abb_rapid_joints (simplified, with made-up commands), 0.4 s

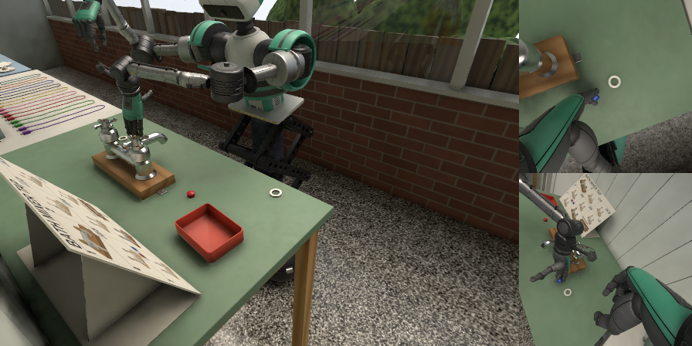R joints 86 59 -19 100 89 -111 2, 465 -322 1163, -1 0 -100, 85 53 0, 18, tips 15 24 124, 15 70 125, 6 44 74, -10 40 66, -21 39 59. L joints 102 0 -85 68 103 -85 85, 444 -180 933, -70 -36 -62, -64 -5 76, 96, tips 14 36 106, 28 -137 105, 5 -124 122, -13 -131 105, -31 -125 83. Torso joints 184. Base. Camera 943 839 1380, -61 -56 -56, -66 75 -4
T_ROB_R: MoveAbsJ [85.8,59.3,-18.9,99.8,88.6,-111.2,2.2], v10, fine, tool0;
T_ROB_R: g_MoveTo 18.2;
T_ROB_R: Set_thumb [15.0,23.6,124.2];
T_ROB_R: Set_index [15.0,70.0,125.5];
T_ROB_R: Set_middle [6.0,43.5,74.3];
T_ROB_R: Set_ring [-10.0,40.4,66.1];
T_ROB_R: Set_little [-21.2,38.8,59.4];
T_ROB_L: MoveAbsJ [102.0,-0.1,-84.5,68.2,103.2,-84.9,85.1], v10, fine, tool0;
T_ROB_L: g_MoveTo 96.0;
T_ROB_L: Set_thumb [13.8,36.2,106.1];
T_ROB_L: Set_index [28.1,-136.7,104.7];
T_ROB_L: Set_middle [5.0,-124.0,121.7];
T_ROB_L: Set_ring [-12.7,-131.2,104.7];
T_ROB_L: Set_little [-31.0,-125.1,83.1];
Set_torso [184.1];
Set_base [0.0,0.0,0.0];

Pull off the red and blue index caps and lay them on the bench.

T_ROB_R: g_MoveTo 17.7;
T_ROB_R: Set_index [14.6,70.3,125.5];
T_ROB_R: Set_middle [6.0,43.4,74.2];
T_ROB_R: Set_ring [-10.1,40.3,65.6];
T_ROB_R: Set_little [-20.9,38.8,59.4];
T_ROB_L: MoveAbsJ [101.4,-0.1,-84.8,68.2,102.8,-84.5,85.0], v20, fine, tool0;
T_ROB_L: Set_thumb [13.8,36.3,106.0];
T_ROB_L: Set_index [23.8,-136.2,105.1];
T_ROB_L: Set_middle [8.2,-127.5,120.3];
T_ROB_L: Set_little [-31.7,-125.3,83.4];
